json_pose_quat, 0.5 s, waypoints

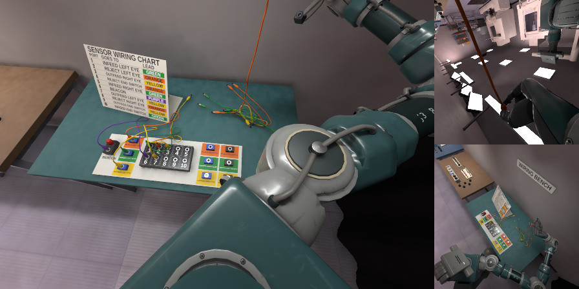R 353 -483 615, 74 20 64, -23 97 -4, 2, tips 13 34 124, 16 57 126, 7 45 63, -10 43 56, -22 42 51. Base. Head -44 64. Camera 95 -50 668, 32 -30 -90, -70 -72 0
{"arm": {"position": [0.353, -0.483, 0.615], "rotation": [0.901, -0.065, 0.418, 0.098], "gripper": 0.002, "thumb": [0.013, 0.034, 0.124], "index": [0.016, 0.057, 0.126], "middle": [0.007, 0.045, 0.063], "ring": [-0.010, 0.043, 0.056], "little": [-0.022, 0.042, 0.051]}, "base": [0.000, 0.000, 0.000], "head": [-0.770, 1.115]}

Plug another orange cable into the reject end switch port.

{"arm": {"position": [0.353, -0.479, 0.681], "rotation": [0.905, -0.061, 0.410, 0.091], "gripper": 0.000, "thumb": [0.017, 0.061, 0.113], "index": [0.022, 0.029, 0.112], "ring": [-0.010, 0.043, 0.055], "little": [-0.021, 0.042, 0.051]}, "head": [-0.769, 1.114]}
